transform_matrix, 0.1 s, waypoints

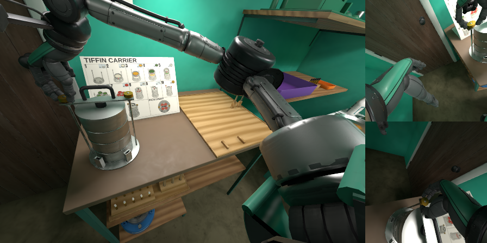R 574 12 247, -2 0 -100, 77 64 -1, 22, tips 15 29 124, 24 66 126, 6 67 126, -10 40 66, -21 39 59. L 458 244 282, 0 0 -100, -100 0 0, 96, tips 15 12 123, 21 -106 124, 4 -106 125, -13 -107 122, -28 -104 102. Base. Head -35 29. Camera 162 -52 441, 60 -50 -62, -56 -82 11
right matrix: -0.635 0.772 -0.015 0.574 0.772 0.635 0.003 0.012 0.012 -0.010 -1.000 0.247; gripper: 0.022; thumb: 0.015 0.029 0.124; index: 0.024 0.066 0.126; middle: 0.006 0.067 0.126; ring: -0.010 0.040 0.066; little: -0.021 0.039 0.059
left matrix: 0.000 -1.000 -0.001 0.458 -1.000 0.000 0.000 0.244 0.000 0.001 -1.000 0.282; gripper: 0.096; thumb: 0.015 0.012 0.123; index: 0.021 -0.106 0.124; middle: 0.004 -0.106 0.125; ring: -0.013 -0.107 0.122; little: -0.028 -0.104 0.102
base: 0.000 0.000 0.000
head: -0.613 0.513

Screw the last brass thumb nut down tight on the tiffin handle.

right matrix: -0.011 1.000 -0.014 0.575 1.000 0.011 0.002 0.013 0.002 -0.014 -1.000 0.246; gripper: 0.003; thumb: 0.018 0.053 0.115; index: 0.022 0.051 0.121; middle: 0.006 0.052 0.121; ring: -0.010 0.040 0.063; little: -0.020 0.039 0.056
base: 0.001 0.000 0.000
head: -0.611 0.513
